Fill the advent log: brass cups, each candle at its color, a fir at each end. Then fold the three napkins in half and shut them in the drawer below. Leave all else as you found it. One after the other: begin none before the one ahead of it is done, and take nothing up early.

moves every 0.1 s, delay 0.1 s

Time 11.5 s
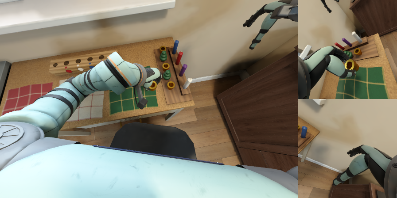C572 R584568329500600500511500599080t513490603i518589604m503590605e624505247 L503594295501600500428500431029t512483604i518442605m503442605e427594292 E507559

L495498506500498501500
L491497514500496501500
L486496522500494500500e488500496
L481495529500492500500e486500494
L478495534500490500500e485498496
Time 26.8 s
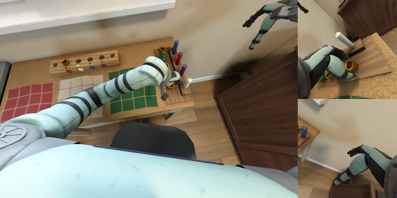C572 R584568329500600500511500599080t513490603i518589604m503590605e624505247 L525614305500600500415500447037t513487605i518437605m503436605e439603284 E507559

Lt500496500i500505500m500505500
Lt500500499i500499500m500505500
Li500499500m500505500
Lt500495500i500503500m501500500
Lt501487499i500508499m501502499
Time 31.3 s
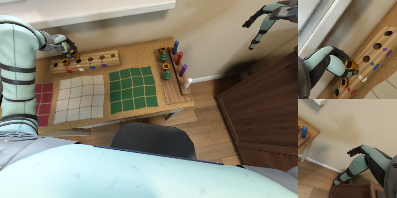C572 R584568329500600500511500599080t513490603i518589604m503590605e624505247 L409598339501600500506499400028t513482604i518441606m503442605e386591256 E507559

L494510501
L498505500
hold
hold
hold
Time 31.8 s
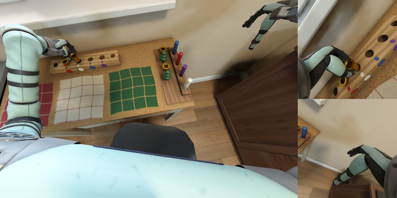C572 R584568329500600500511500599080t513490603i518589604m503590605e624505247 L405603340500600500507500400028t513482604i518441606m503442605e388593254 E507559

hold
hold
L501498499
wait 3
L501500499
L501501499
L500502499
L500503499
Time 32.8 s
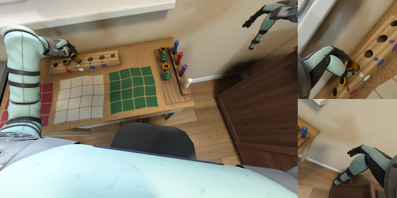C572 R584568329500600500511500599080t513490603i518589604m503590605e624505247 L405604340500600500507500400028t513482604i518441606m503442605e388594254 E507559

L500503499
L500503499
L501504499
L501504499e505505501
L500503499
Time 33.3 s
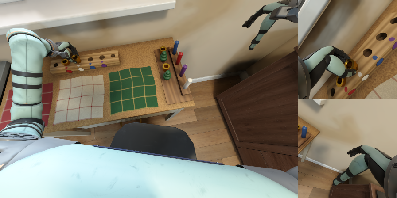C572 R584568329500600500511500599080t513490603i518589604m503590605e624505247 L405607340500600500507500400028t513482604i518441606m503442605e389595253 E507559

L500502499
L500503499
L500503499
L500503499
L500503499
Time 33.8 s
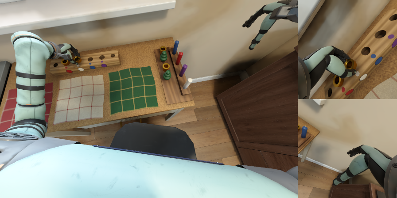C572 R584568329500600500511500599080t513490603i518589604m503590605e624505247 L405609340500600500507500400028t513482604i518441606m503442605e390596252 E507559

L500502499
L500498499
hold
hold
hold
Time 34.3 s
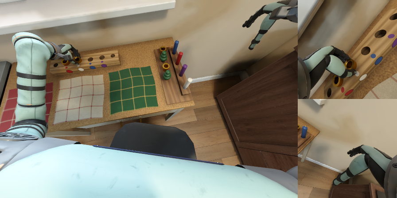C572 R584568329500600500511500599080t513490603i518589604m503590605e624505247 L405610340501600500507500400028t513482604i518441606m503442605e390597252 E507559

hold
hold
Lt501491498i499507498m500503499
Lt500499500i500501500m500501500
Lt500501500i500499500m500499500
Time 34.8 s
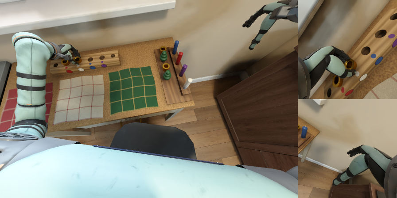C572 R584568329500600500511500599080t513490603i518589604m503590605e624505247 L405610340500600500507500400029t513483604i518441605m503442605e390597252 E507559

Lt500501500i500498500m500498500
Lt500501500i500497500m500497500
Lt500502500i500497500m500497500
Lt500508500i500490500m500491500
Lt500506500i500492500
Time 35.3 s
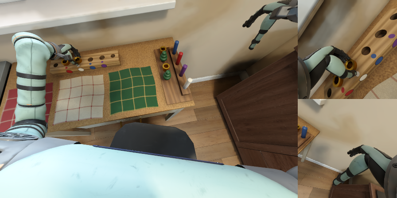C572 R584568329500600500511500599080t513490603i518589604m503590605e624505247 L405610340500600500507500400035t513486605i518437606m503439605e390597252 E507559

Lt500504500m500493500
hold
Li499500500
hold
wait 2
L500494499
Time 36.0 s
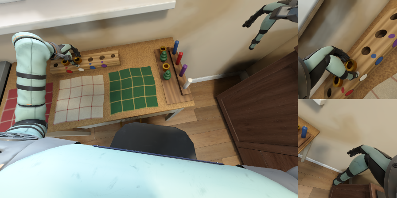C572 R584568329500600500511500599080t513490603i518589604m503590605e624505247 L405610340500600500507500400048t513491605i517430606m503431605e390597252 E507559

L501488499
L502483499
L504479498500501500500
L509478496500502500500
L514480494500503500500
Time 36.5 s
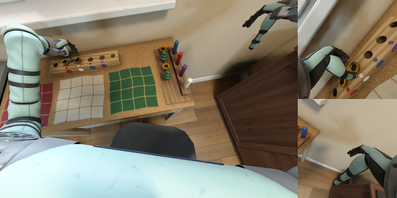C572 R584568329500600500511500599080t513490603i518589604m503590605e624505247 L407602340500600500506500400048t513491605i517430606m503431605e388593254 E507559

L519481492500505500500
L521483491500505500500
L519486492500504500500e500496508
L515489494500504500500e501497507
L510492496
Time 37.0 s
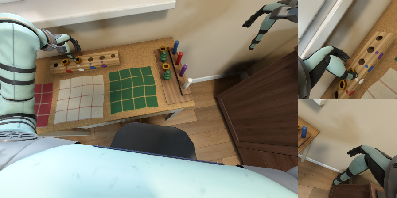C572 R584568329500600500511500599080t513490603i518589604m503590605e624505247 L417594336499600500498500400048t513491605i517430606m503431605e385589258 E507559

L506495497500501499500
hold
hold
L500498499
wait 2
Le488484498
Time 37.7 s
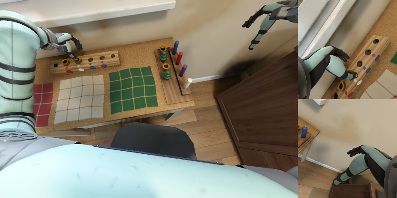C572 R584568329500600500511500599080t513490603i518589604m503590605e624505247 L419592335500600500496500400048t513491605i517430606m503431605e385588259 E507559

Le476467495
Le475460494
Le478457495
Le482455497
Le486455498
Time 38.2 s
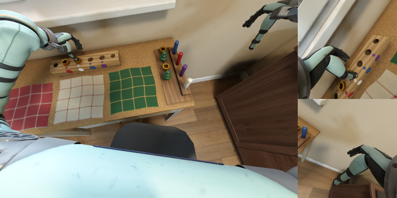C572 R584568329500600500511500599080t513490603i518589604m503590605e624505247 L419592335500600500496500400048t513491605i517430606m503431605e374570256 E507559

Le491462499
hold
hold
hold
L507498499500502500500
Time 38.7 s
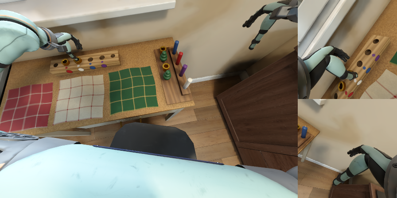C572 R584568329500600500511500599080t513490603i518589604m503590605e624505247 L419592335500600500496500400048t513491605i517430606m503431605e370555255 E507559

L516497499500504500500
L525496498500506500500
L533495498500508500500
L538494498500509500500
L541494498500509500500
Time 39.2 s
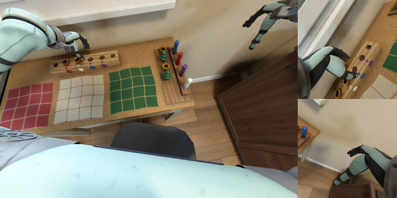C572 R584568329500600500511500599080t513490603i518589604m503590605e624505247 L430591335500600500487500401048t513491605i517430606m503431605e372556261 E507559

L543495498500510500500
L543494498500510499500e521517530
L543494498500511499500
L542495498501512500500
L542497497500513499500
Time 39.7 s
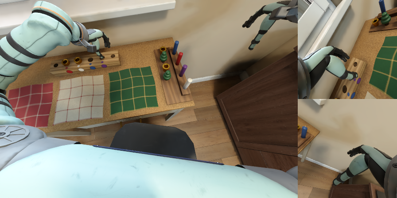C572 R584568329500600500512500599080t513490603i518589604m503590605e624505247 L453589335500600500469500405048t513491605i517430606m503431605e382563278 E507559

L542498497500514499500
L541498497500515500500
L541498497500515499500e530513522
L541498497500515499500e532514520
L541498497500516499500
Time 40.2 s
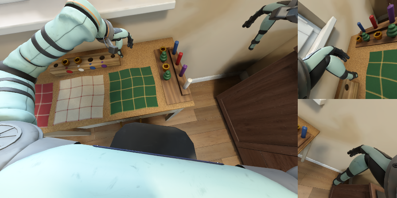C572 R584568329500600500511500599080t513490603i518589604m503590605e624505247 L477589334500600500444500417048t513491605i517430606m503431605e397569292 E507559

L541498497500516499500
L541499497501515500500
L541499497501515500500
L540499497500515499500
L538503497500513499500e534509508
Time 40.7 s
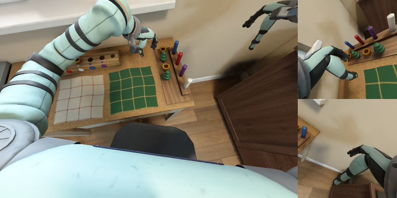C572 R584568329500600500512500599080t513490603i518589604m503590605e624505247 L500589333499600500422499438048t513491605i517430606m503431605e416572302 E507559

L535510496500510499500
L530519496
L523527497501502499500
L513527497
L504523498
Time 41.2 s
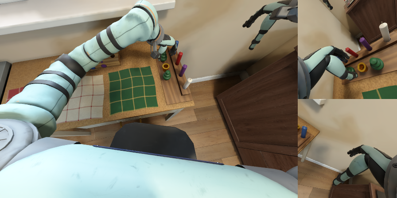C572 R584568329500600500511500599080t513490603i518589604m503590605e624505247 L519597332500600500413500451048t513491605i517430606m503431605e431578304 E507559

L500517499
L499510499
L499503499
hold
hold
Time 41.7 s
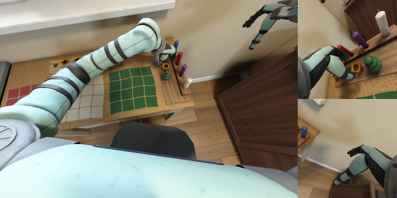C572 R584568329500600500511500599080t513490603i518589604m503590605e624505247 L520606332500600500413500451048t513491605i517430606m503431605e432583301 E507559

hold
hold
L498499499
L497499499
hold
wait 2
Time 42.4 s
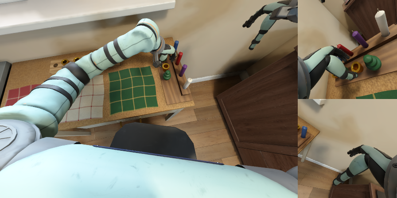C572 R584568329500600500511500599080t513490603i518589604m503590605e624505247 L520606332500600500413501451048t513491605i517430606m503431605e431583301 E507559

L500502499
L500505499
L500508499
L500509499
L500509499
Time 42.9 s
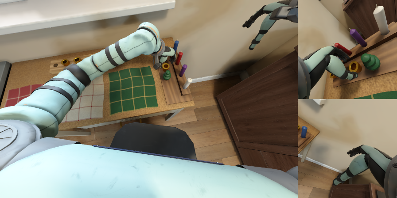C572 R584568329500600500511500599080t513490603i518589604m503590605e624505247 L520610332500600500413500451048t513491605i517430606m503431605e431585300 E507559

L500509500
L499507499
L499504499
hold
hold
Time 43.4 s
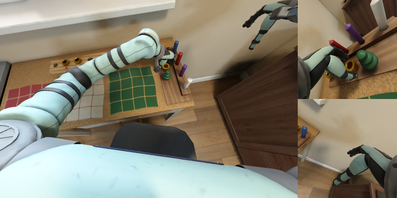C572 R584568329500600500511500599080t513490603i518589604m503590605e624505247 L520614332500600500413500451048t513491605i517430606m503431605e432587298 E507559

hold
Lt500495500i500504500m500505500
hold
Lt500495500i500505500m500505500
Lt500496500i500505500m500505500
Lt500496500i500506500m500505500
Lt500496500i500506500m500505500
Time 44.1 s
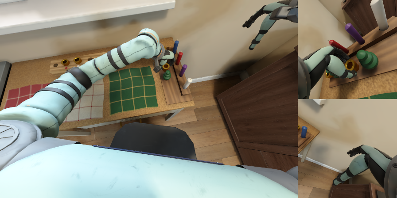C572 R584568329500600500511500599080t513490603i518589604m503590605e624505247 L520614332500600500413500451038t513486605i517436606m503436605e432587298 E507559

Lt500496500i500506500m500505500
Lt500501500i500501500m500505500
Lm500505500
Lt500494499i500505499m500501500
Lt501485497i500510498m500501499
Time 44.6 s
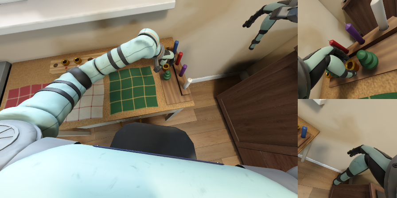C572 R584568329500600500511500599080t513490603i518589604m503590605e624505247 L520614332500600500413500451032t513486605i517440606m503443606e432587298 E507559

Lt501483496i500511497m500502498
Lt501484497
Li500511497m500505499
Li500512497
Lt502484497
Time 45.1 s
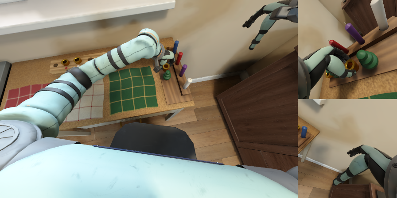C572 R584568329500600500511500599080t513490603i518589604m503590605e624505247 L520614332500600500413500451029t512483604i518441605m503442605e432587298 E507559

Li499512497
L499494499t502483496m501504498
L499486499t502482496
L499477499i499513497
L498469498e503487510
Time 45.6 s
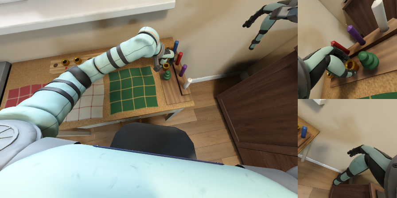C572 R584568329500600500511500599080t513490603i518589604m503590605e624505247 L520611332500600500413501451029t512483604i518442605m503443605e432586299 E507559

L492464497t502481495m500505498e497484510
L483464494t502480495i499514496e487482508
L472469493500498500500e478484504
L463479495499494500500t503480495i499515496e470488498
L458488499499490500500e466492493
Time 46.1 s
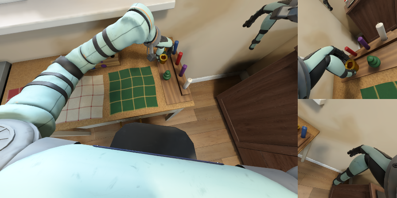C572 R584568329500600500511500599080t513490603i518589604m503590605e624505247 L513594330500600501414501450028t512483604i518441606m503443605e426577303 E507559

L455495503500487501500e464496488
L453500505500485501500
L453502506499483500500
L453502507499483500500
L454501507500484501500
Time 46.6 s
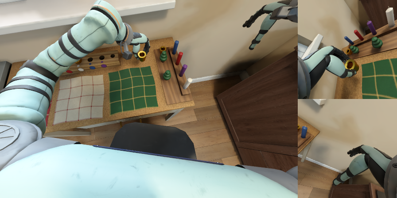C572 R584568329500600500511500599080t513490603i518589604m503590605e624505247 L489592331501600500429500429028t513483604i517441606m503443605e406574296 E507559

L454500506500484501500e470494478
L454501506500484500500e472495476
L454501506500484500500e473492476
L454501506500484501500e476490477
L454500506500483501500e478489477
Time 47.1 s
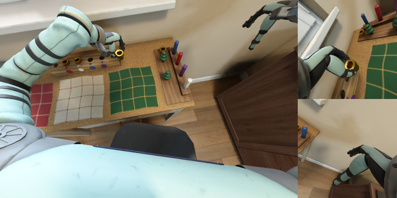C572 R584568329500600500511500599080t513490603i518589604m503590605e624505247 L463593335501600500454500411028t513483604i517441606m503443605e388570282 E507559

L455500506500483501500e480489478
L455501506500484500500
L454501506500484501500
L455502506500485501500
L457506507500487500500
